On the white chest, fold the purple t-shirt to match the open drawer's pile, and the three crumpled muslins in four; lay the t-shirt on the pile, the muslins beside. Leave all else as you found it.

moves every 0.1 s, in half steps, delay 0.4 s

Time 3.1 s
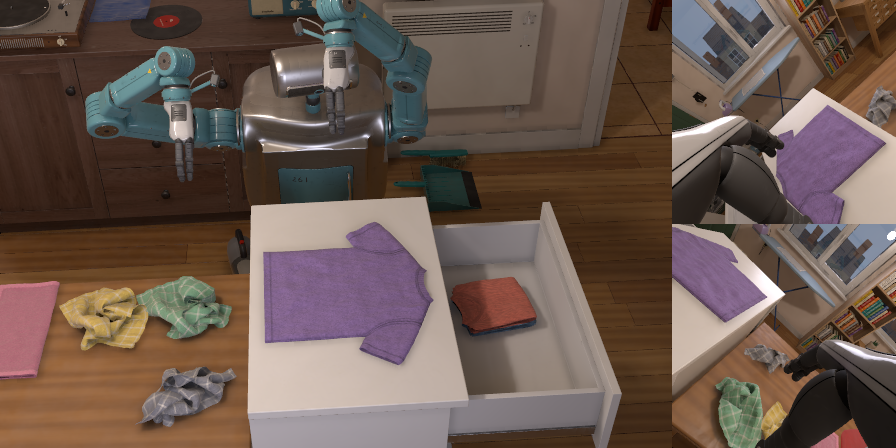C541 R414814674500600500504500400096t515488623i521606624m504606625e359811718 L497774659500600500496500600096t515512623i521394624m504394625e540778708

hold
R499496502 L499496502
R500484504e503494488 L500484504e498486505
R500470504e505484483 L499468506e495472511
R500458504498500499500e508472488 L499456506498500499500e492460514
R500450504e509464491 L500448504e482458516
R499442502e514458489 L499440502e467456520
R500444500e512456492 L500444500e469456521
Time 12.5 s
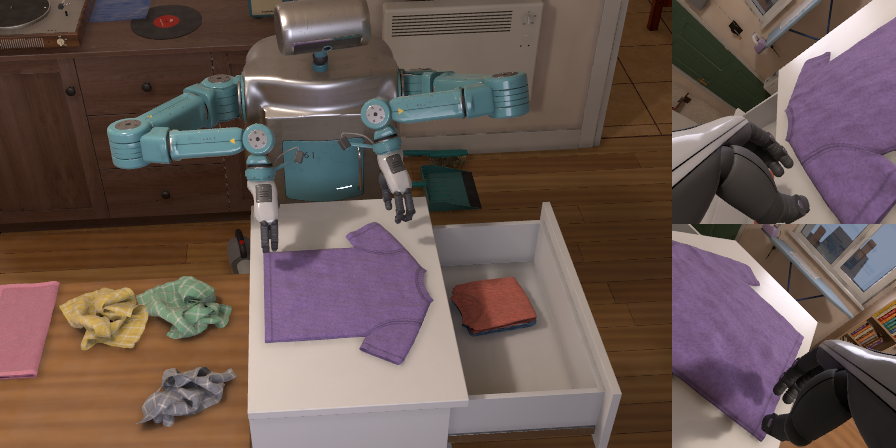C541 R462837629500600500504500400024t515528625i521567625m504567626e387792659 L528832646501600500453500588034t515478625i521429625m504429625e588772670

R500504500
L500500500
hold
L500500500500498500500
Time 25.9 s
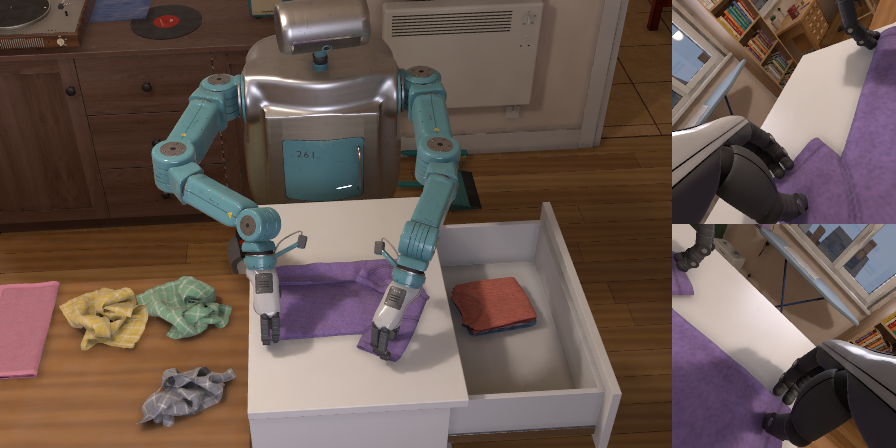C541 R464846571500600500504500400021t515529624i521566625m504565625e411799648 L522846561500600500546500589030t515476624i521431625m504431625e553801651

R499504506i500495500m500495500 L506506507t500496500i500504500m500505500
R499504506t500503500i500495500m500495500 L506506507t500496500i500504500m500505500
R500504504t500503501i500495500m500495500 L504506506t500497500i500504500m500504500
R500504504i500495500m500495500 L504506506t500497500i500504500m500504500
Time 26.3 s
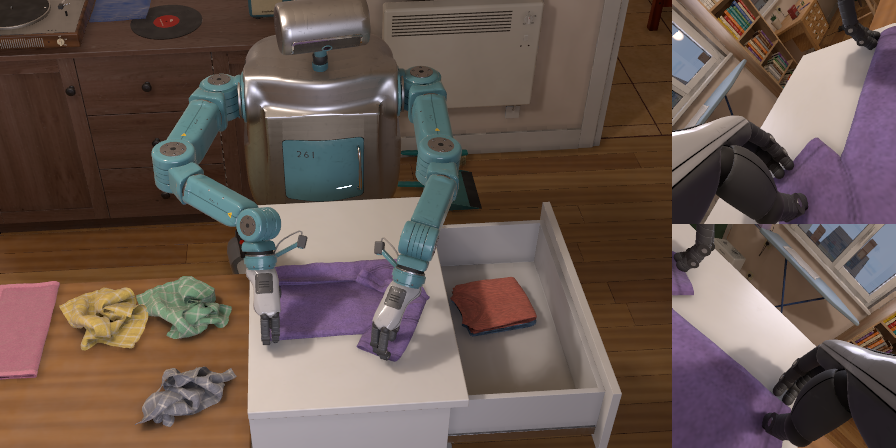C541 R464846572500600500504500400020t515530624i521565625m504564625e411799648 L522846562500600500546500589028t515475624i521432625m504432625e553801651

R500504504t500503501i500494500m500495500 L506504507t500497500i500504500m500504500
Rt501504500i500494500m500495500 L506504507t500497500i500504500m500504500
R499506502t501505500i500494499m500495500 L504506506t500497500i500504500m500504500
Rt501505500i500493499m500495500 L505506504t500497500i500504500m500504500
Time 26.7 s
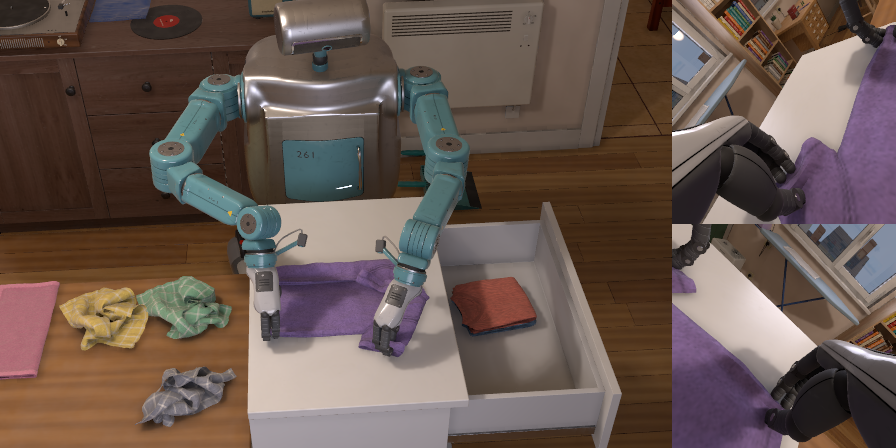C541 R464846573500600500504500400008t515535624i521558626m504558625e410799648 L523846563500600500546500589017t515470624i521437625m504439625e558801651

Rt501506500m500494500 Lt500497500i500504500m500504500
Rt501509497i499493498m500496498 Lt500496500i500504500m500504500
Rt503524490i498484493m501491495 Li500505500m500505500
Rt505536482i497475488m501487492 Lt499495500i500505500m500505500
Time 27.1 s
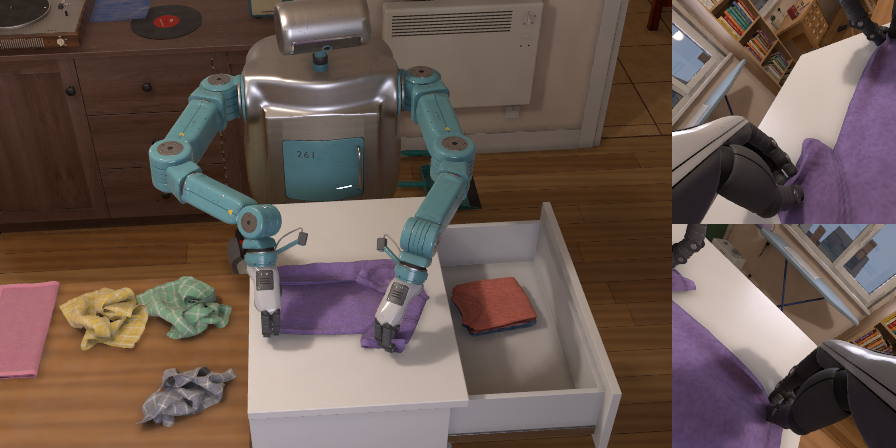C541 R465846573500600500504500400000t514538625i521553626m504552626e410799648 L523846564500600500546500589008t515466624i521442625m504443625e561801652

Rt506539480i496474487m501486492 Lt499495500i500505500m500505500
R498506499i495477488m500486492 Lt499494500i500506499m500505500
Lt499496499i500503499m500502499
Rt506538480i497478488 Lt501481493i499512495m501507496
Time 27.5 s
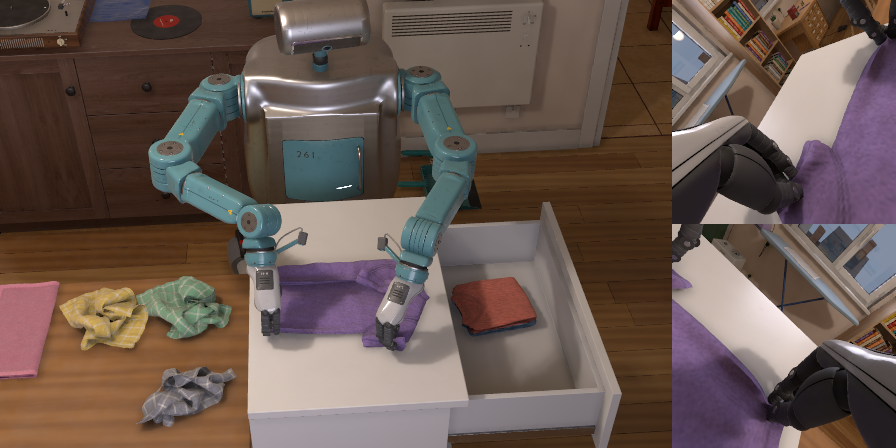C541 R465846574500600500504500400000t514539625i522551626m504550626e409798648 L524846564500600500546500589002t516464624i521446626m504447625e562801652

Rm500485492 Lt503468486i498521490m501511494
Lt504460479i497527486m501515492
L500506500
hold
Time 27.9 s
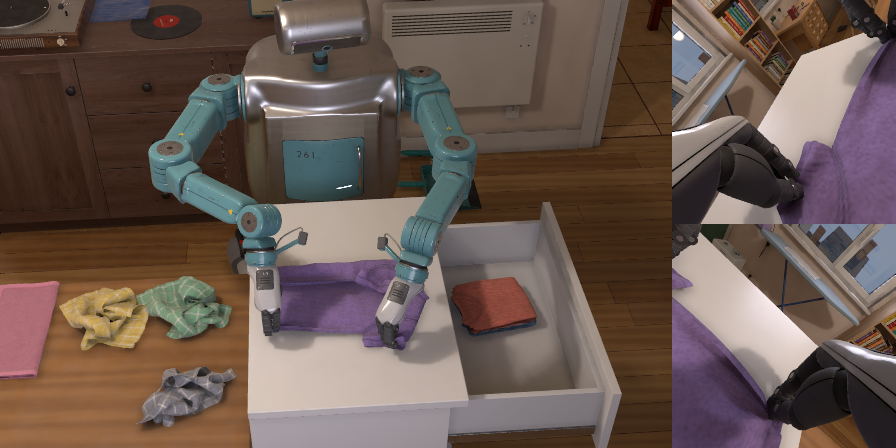C541 R465846574500600500505500400000t513541625i521546624m505550626e409799648 L524846564500600500546500589000t516464626i521448626m504450626e562801652

hold
R497502501 L499498502499498502500
R497496501497500501500 L499488506497494501500
R498490504494500499500 L500474511495492502500e538476513
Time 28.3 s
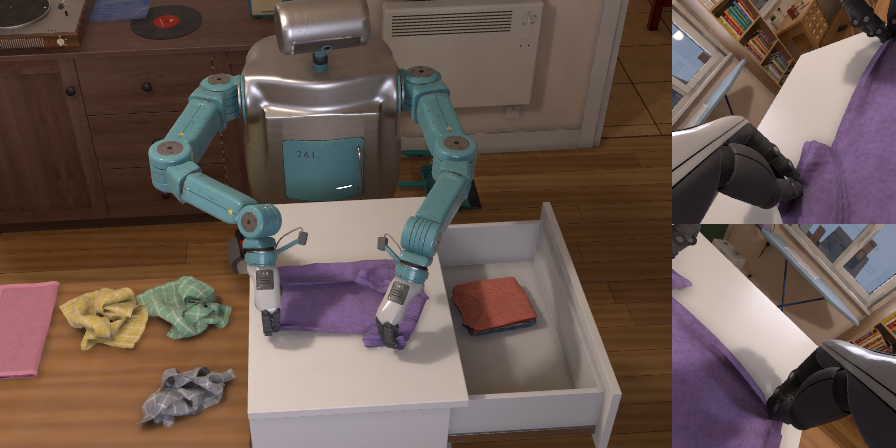C541 R465846574500600500505500400000t513540625i521546624m505550626e409799648 L524846564500600500546500589000t516463625i521449626m504452626e562801652

R499484508489500500500 L499462517492488503500
R500480511489500500500 L499462522491488505500
R500482509491500500500 L498466523491488505500
R500484509489500500500 L498470523491486505500
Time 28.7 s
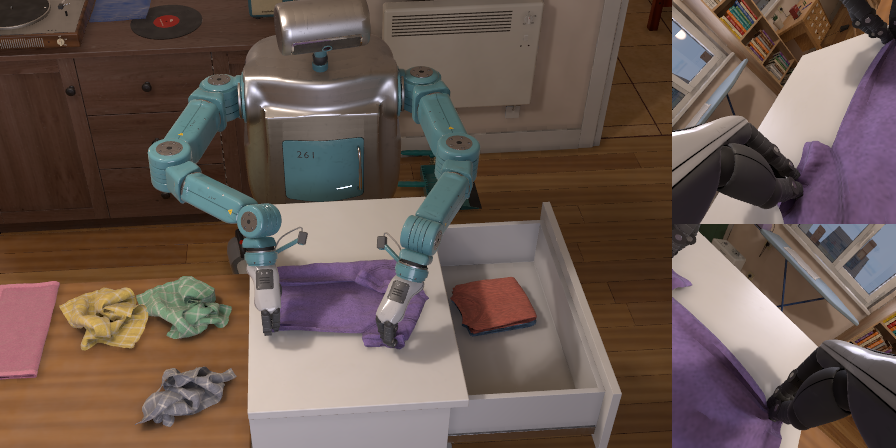C541 R465846574500600500504500400000t513541625i521546624m505550626e409798648 L524846565500600499545501589000t516463625i521449626m505452626e564800652

R500484511487500499500 L498474525489484504500
R497486512487500499500 L498476530488482503500
R499488513487500499500 L499478532488482503500
R498490514487500499500 L497480536488482503500
